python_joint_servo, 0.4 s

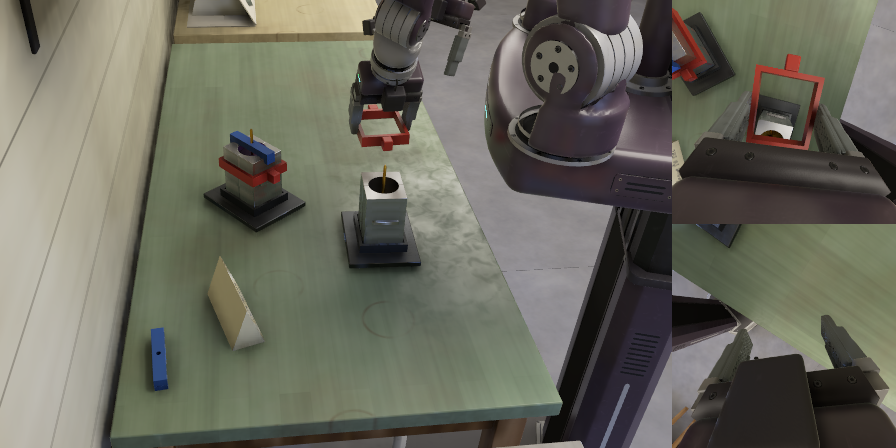R joints 49 -3 59 109 -136 -31 28, 263 -300 199, 18 34 -92, 88 -48 0, 93. L joints -36 8 50 107 107 12 42, 315 -50 192, 14 -34 -93, -93 -37 0, 79. Torso joints 837. Base. Camera 182 1009 767, 15 -79 -60, -98 -21 3
right.servo_j([0.855, -0.044, 1.027, 1.898, -2.369, -0.542, 0.488])
right.gripper.move(0.093)
left.servo_j([-0.624, 0.133, 0.878, 1.871, 1.868, 0.209, 0.736])
left.gripper.move(0.079)
torso.move(0.837)
base.move(0.000, 0.000, 0.000)

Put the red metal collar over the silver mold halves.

right.servo_j([0.854, -0.045, 1.027, 1.899, -2.368, -0.540, 0.488])
left.servo_j([-0.434, -0.046, 1.095, 1.911, 1.833, 0.277, 0.523])
left.gripper.move(0.074)
